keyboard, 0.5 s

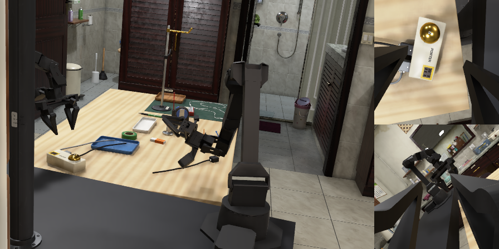R -26 438 1460, -93 -29 24, 6 50 87, 34. L -352 509 1481, 25 96 -12, -56 4 -83, 66. Camera 1447, 3 29 96, 99 -10 0

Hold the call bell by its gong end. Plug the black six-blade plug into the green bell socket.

L> a7 r6 s2
